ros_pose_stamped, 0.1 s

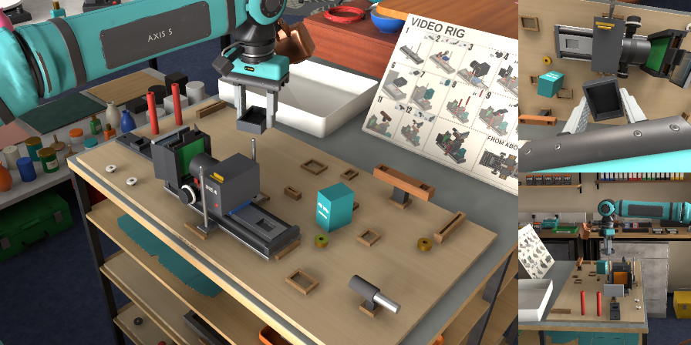R 599 -229 202, 1 1 -100, -4 100 1, 49. Base. Camera -151 -637 665, 73 39 -57, 47 -88 -1
pose: {position: {x: 0.5991, y: -0.2288, z: 0.2016}, orientation: {x: -0.019, y: 1.000, z: 0.004, w: 0.004}}
gripper: {position: 0.0494}
base: {forward: 0.0000, left: 0.0000, turn_left: 0.000}

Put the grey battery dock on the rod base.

pose: {position: {x: 0.5349, y: -0.2757, z: 0.1885}, orientation: {x: 0.092, y: 0.996, z: 0.000, w: 0.002}}
gripper: {position: 0.0395}
